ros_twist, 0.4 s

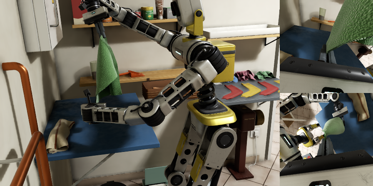R 438 -121 437, -20 30 -93, 90 -31 -30, 3. L 494 -111 106, -16 -97 -17, -99 17 0, 4. Base. Camera 483 1213 588, -14 -94 -31, -98 17 -5

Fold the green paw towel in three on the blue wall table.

right_twist: {linear: {x: -0.028, y: -0.051, z: -0.007}, angular: {x: 0.11, y: -0.12, z: 0.06}}
right_gripper: {position: 0.004}
left_twist: {linear: {x: -0.025, y: 0.082, z: 0.024}, angular: {x: 0.18, y: -0.01, z: 0.02}}
left_gripper: {position: 0.005}
cmd_vel: {linear: {x: 0.000, y: 0.000}, angular: {z: 0.000}}
